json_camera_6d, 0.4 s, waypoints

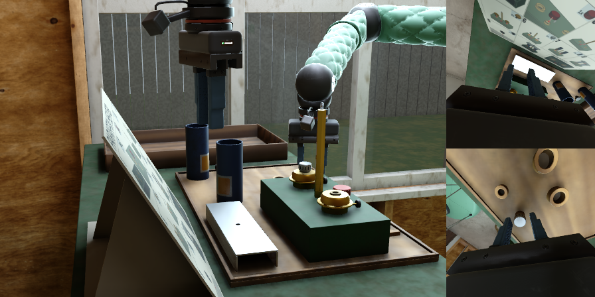R 207 54 1211, 0 97 25, -100 -2 9, 38. L -19 -43 733, 1 97 25, -44 -22 87, 29. Camera 388, -1 -97 -24
{"right": {"position": [0.207, 0.054, 1.211], "rotation": [-0.097, 0.253, -0.963, -0.995, -0.021, 0.095], "gripper": 0.038}, "left": {"position": [-0.019, -0.043, 0.733], "rotation": [-0.898, 0.118, -0.425, -0.441, -0.220, 0.870], "gripper": 0.029}}

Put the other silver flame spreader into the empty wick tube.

{"right": {"position": [0.207, 0.053, 1.210], "rotation": [-0.107, 0.241, -0.965, -0.994, -0.026, 0.104], "gripper": 0.018}, "left": {"position": [-0.019, -0.044, 0.732], "rotation": [-0.900, 0.120, -0.418, -0.435, -0.211, 0.875], "gripper": 0.029}}
